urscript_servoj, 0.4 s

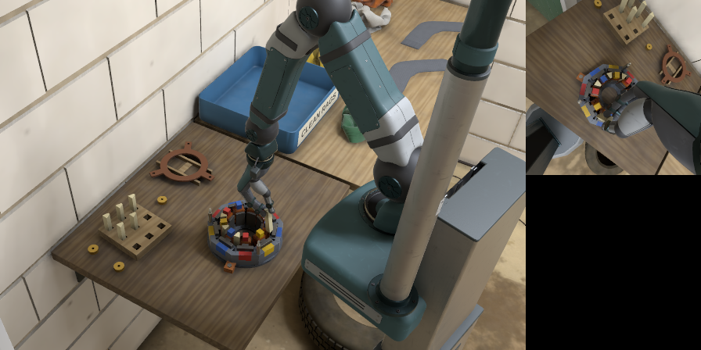R joints -5 35 132 14 -10, 366 36 140, -58 -16 -80, 77 21 -60, 6, tips 15 34 125, 24 56 126, 6 56 126. Torso joints 789. Base. Camera -300 812 1214, 48 -55 -68, -72 -70 5
servoj([-0.0882, 0.6044, 2.2983, 0.2378, -0.1748])
rq_move(239)
set_thumb([0.015, 0.034, 0.125])
set_index([0.024, 0.056, 0.126])
set_middle([0.006, 0.056, 0.126])
set_torso([0.789])
set_base([0.000, 0.000, 0.0000])

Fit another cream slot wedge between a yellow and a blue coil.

servoj([-0.0925, 0.5782, 2.3670, 0.1271, -0.1902])
rq_move(255)
set_thumb([0.016, 0.039, 0.124])
set_index([0.023, 0.053, 0.125])
set_middle([0.006, 0.055, 0.125])
set_base([0.000, 0.000, 0.0005])
